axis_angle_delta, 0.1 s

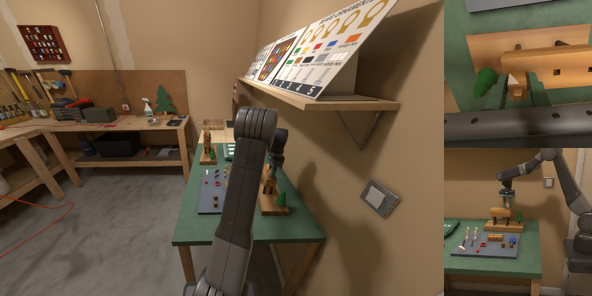R 568 -285 187, 1 2 -100, 100 -3 1, 30. Base. Camera -77 -3 693, 88 -2 -47, -2 -100 0

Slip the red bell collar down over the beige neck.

position: 0.0 0.0 0.4; gripper: 3.6
base: 0.0 0.0 0.0
